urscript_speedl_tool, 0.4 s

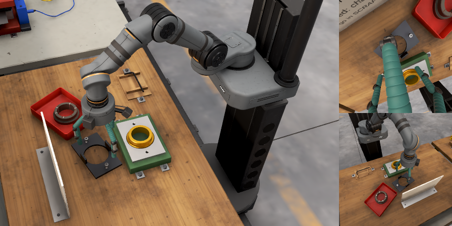R -153 1119 901, 1 100 1, -61 0 79, 128. Base. Camera 1209, 5 73 68, 100 -6 0

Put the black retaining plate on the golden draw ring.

speedl(in_tool([0.023, 0.004, 0.084, 0.00, 0.01, 0.01]), a=5)
rq_move(0)
set_base([0.000, 0.000, 0.000])
